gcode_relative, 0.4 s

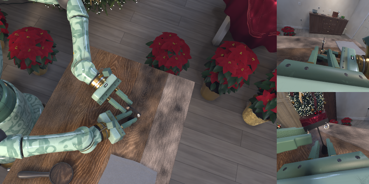R 761 17 965, 59 77 -25, 79 -61 -1, 24. L 731 31 1015, 92 -27 -27, -29 -96 -3, 30. Camera 792 -385 1924, -4 47 -88, 94 31 13

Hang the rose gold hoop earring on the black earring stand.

T1 G91 G1 X-2.7 Y-3.5 Z1.5
T2 G91 G1 X-23.5 Y7.1 Z8.8
